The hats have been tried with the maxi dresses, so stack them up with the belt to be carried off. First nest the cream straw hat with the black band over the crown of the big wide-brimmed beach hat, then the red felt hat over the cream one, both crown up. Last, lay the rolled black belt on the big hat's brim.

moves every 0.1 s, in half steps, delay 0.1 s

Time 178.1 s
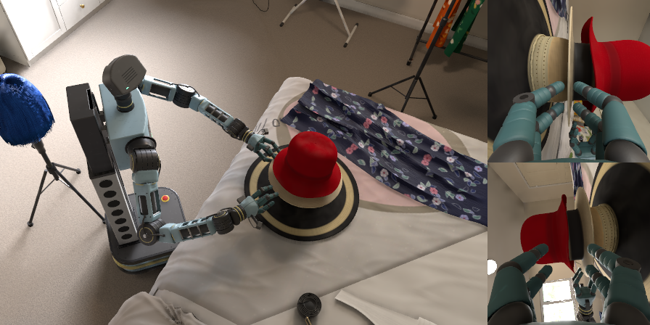C553 R539842467583505556488599508066t519457632i519540632m481540632r481460632e425870444 L549855528577507436505400495012t518514631i519486631m481485631r481514631e445848608

R465480434528524514500
R471482443525522511500
R478486456518518508500
R486490474512510506500
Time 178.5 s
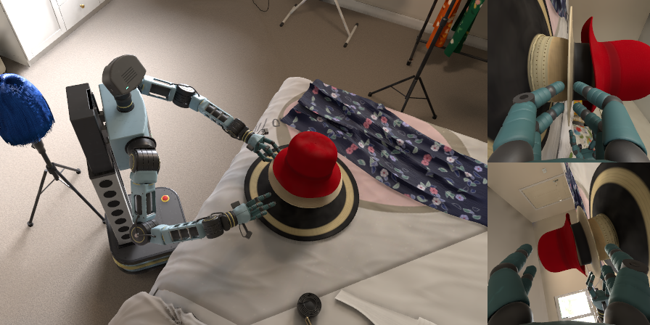C553 R534839456589504545483595525105t519440631i519561631m481560631r481440631e418871444 L549855528577507436505400495012t518514631i519486631m481485631r481514631e445848608

hold
R495498497502502500500
hold
hold
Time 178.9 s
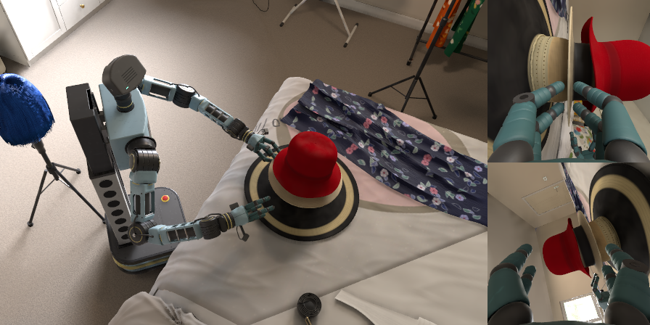C553 R533838453591504542482594529105t519440631i519561631m481561631r481439631e416871444 L549855528577507436505400495012t518514631i519486631m481485631r481514631e445848608

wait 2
R500494502506500501500
R506484499521500501500
R513470493546502502500
R521456485572504502500e521502501
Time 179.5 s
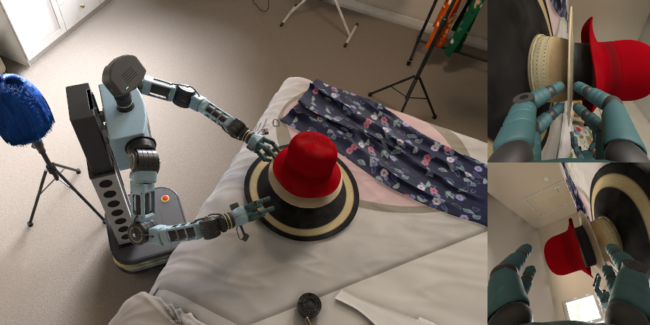C553 R533837453591502542483593533105t519440631i519561631m481561631r481439631e417871445 L549855528577507436505400495012t518514631i519486631m481485631r481514631e445848608

R529444473601504502500e525500501
R535434457628502504500e529498500
R539430436652498503500e537498500
R542436415673492504500
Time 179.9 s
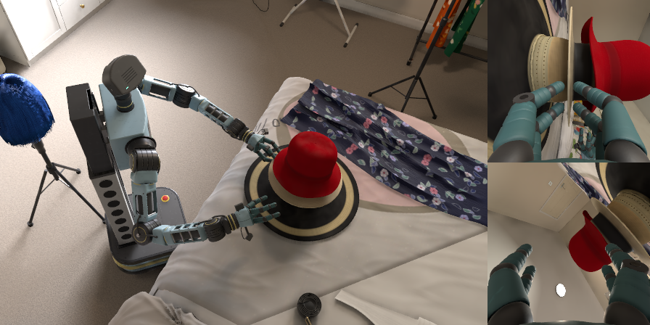C553 R538829449592483536482563576105t519440631i519561631m481561631r481439631e421871445 L549855528577507436505400495012t518514631i519486631m481485631r481514631e445848608

R543448392689488501500
R545468373702484497500
R544494361711482491500
R543524355716482484500
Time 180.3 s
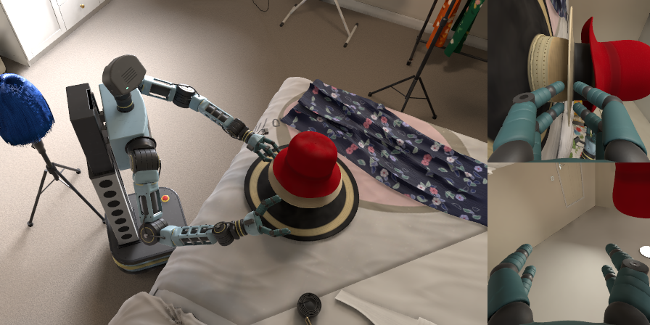C553 R546819432591459509475464590105t519440631i519561631m481561631r481439631e428870444 L549855528577507436505400495012t518514631i519486631m481485631r481514631e445848608

R538554358714486478500e548490504
R534580367707492472500e546488502
R525598386696500468500e541484499
R518606406679508466500e539484499
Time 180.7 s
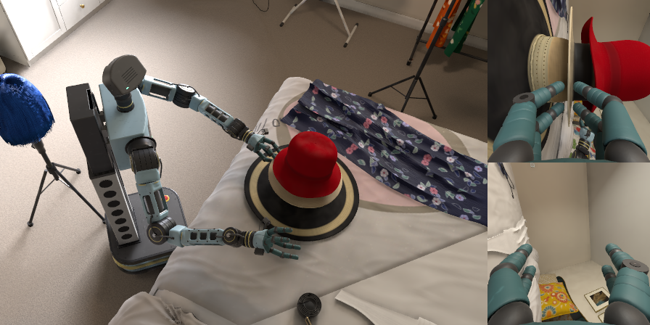C553 R554826406588466467462408493105t519440631i519561631m481561631r481439631e435868445 L549855528577507436505400495012t518514631i519486631m481485631r481514631e445848608

R510608428659514468500e535484500
R505602448637520473500e531484499
R501590467614520478500e527486500
R498570480586520483500e520488500
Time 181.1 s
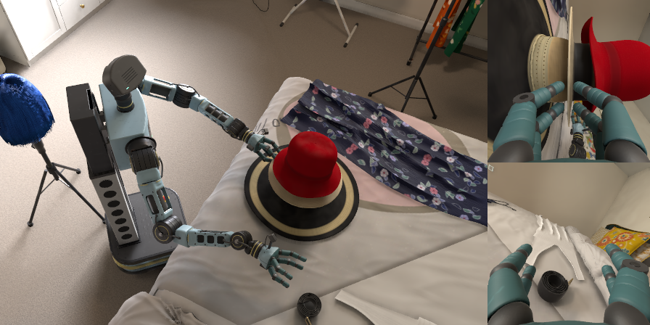C553 R557845391582497442446461425105t519440631i519561631m481561631r481439631e441866445 L549855528577507436505400495012t518514631i519486631m481485631r481514631e445848608

R496546491559514489500e514490499
R497526495534510494500e510494500
Re506496499
hold
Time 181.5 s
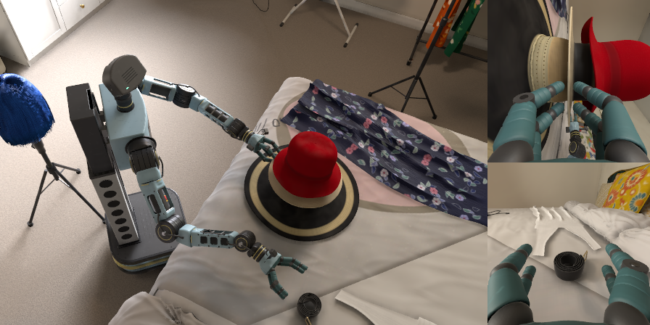C553 R557855389577516438437498422105t519440631i519561631m481561631r481439631e443865445 L549855528577507436505400495012t518514631i519486631m481485631r481514631e445848608

R497496503500500500500
R497496503
hold
R502510498
R510532490
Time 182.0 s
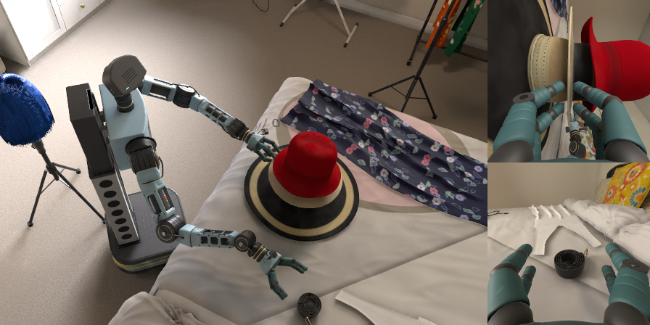C553 R557856389576518438437500423105t519440631i519561631m481561631r481439631e444865445 L549855528577507436505400495012t518514631i519486631m481485631r481514631e445848608

R518552482
R525564476
R527560473
R531546473
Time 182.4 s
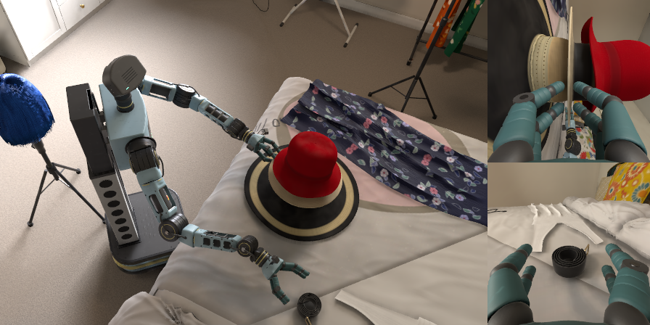C553 R560863386576518438437500423105t519440631i519561631m481561631r481439631e447865447 L549855528577507436505400495012t518514631i519486631m481485631r481514631e445848608

R532528470
R534516470
R534508468
R533504466
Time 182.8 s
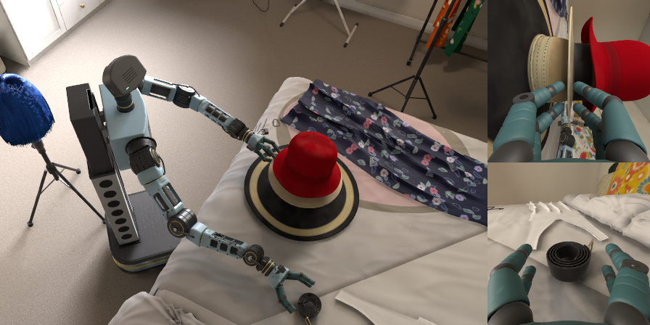C553 R566870380576517438437500423105t519440631i519561631m481561631r481439631e456861450 L549855528577507436505400495012t518514631i519486631m481485631r481514631e445848608

R527504475
hold
hold
hold
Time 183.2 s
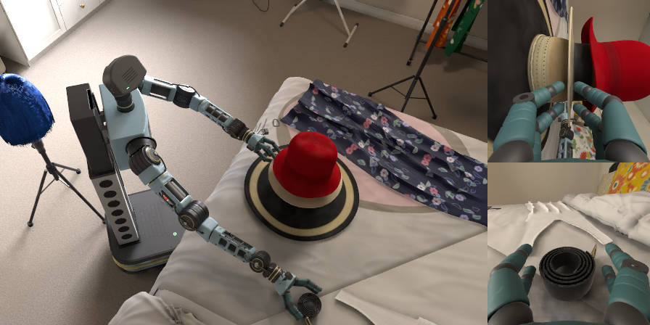C553 R572872376576517438437500423105t519440631i519561631m481561631r481439631e466851452 L549855528577507436505400495012t518514631i519486631m481485631r481514631e445848608

hold
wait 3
R495494505
hold
hold
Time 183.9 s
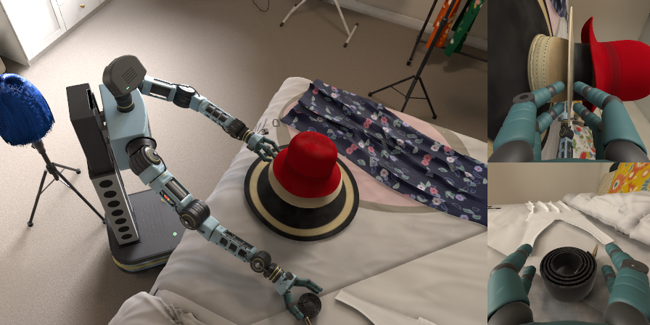C553 R572872376576518438437500423105t519440631i519561631m481561631r481439631e467851453 L549855528577507436505400495012t518514631i519486631m481485631r481514631e445848609

hold
Rt500506500i500494500m500494500r500506500
Rt500512500i500488500m500488500r500512500
Rm500488500r500512500
